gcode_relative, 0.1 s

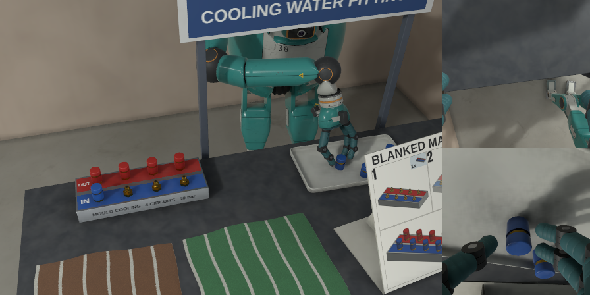R 518 61 39, 34 20 -92, -49 87 0, 37, tips 0 -27 145, 12 27 146, -12 27 147. L 373 485 266, 13 0 -99, 0 -100 0, 126, tips 0 75 145, 12 -74 147, -12 -74 147. Base. Camera 1458 -307 877, -77 4 -64, 6 100 -1

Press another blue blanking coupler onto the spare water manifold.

T1 G91 G1 X1.0 Y0.5 Z-1.5 A0.0 B0.0 C0.0 S37.1
